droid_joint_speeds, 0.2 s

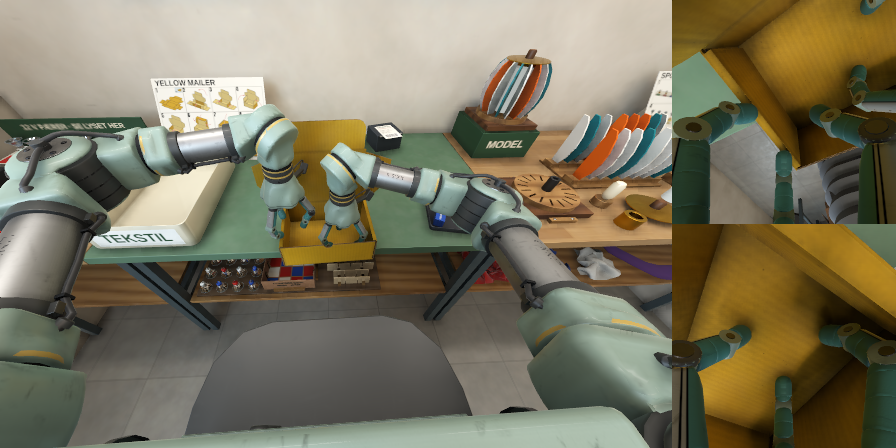R joints 77 17 -80 92 -144 119 29, 497 -42 836, 1 0 -100, -100 -6 -1, 67, tips 0 -43 146, 38 23 145, -32 18 145. L joints 93 25 -90 100 -125 112 -52, 487 94 914, 2 3 -100, 1 -100 -3, 56, tips 0 36 147, 32 -18 146, -30 -18 145. Torso joints 297. Base. Camera 94 -5 1332, 68 -4 -73, -6 -100 0

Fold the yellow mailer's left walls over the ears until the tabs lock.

[0.00, 0.00, 0.00, 0.02, 0.00, 0.01, 0.01, 0.51, 0.000, 0.000, 0.000, 0.000, 0.000, 0.000, 0.000, 0.000, 0.000, 0.22, 0.07, 0.14, 0.02, 0.19, 0.14, -0.05, 0.66, 0.000, -0.025, 0.001, -0.014, 0.010, -0.007, 0.024, 0.020, -0.017, -0.001, 0.000, 0.000, 0.00]
